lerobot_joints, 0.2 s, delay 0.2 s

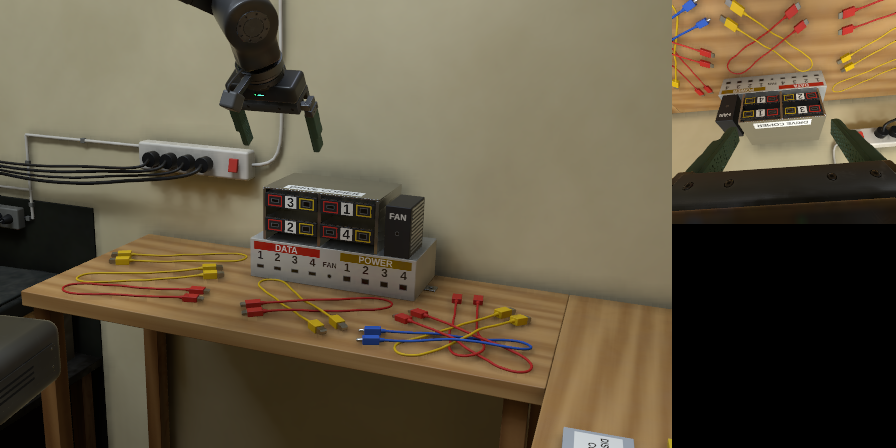R joints 44 23 87 26 45 -49, 452 -359 292, 54 -8 -84, 15 99 0, 110. Torso joints 460. Camera -706 -683 494, 94 19 -27, 20 -98 2
{"j1.pos": 43.6, "j2.pos": 22.5, "j3.pos": 87.4, "j4.pos": 26.1, "j5.pos": 45.2, "j6.pos": -49.4, "grip.pos": 100, "t1.pos": 460.2}

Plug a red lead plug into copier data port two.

{"j1.pos": 44.8, "j2.pos": 23.4, "j3.pos": 86.8, "j4.pos": 28.6, "j5.pos": 44.2, "j6.pos": -52.0, "grip.pos": 100, "t1.pos": 460.2}
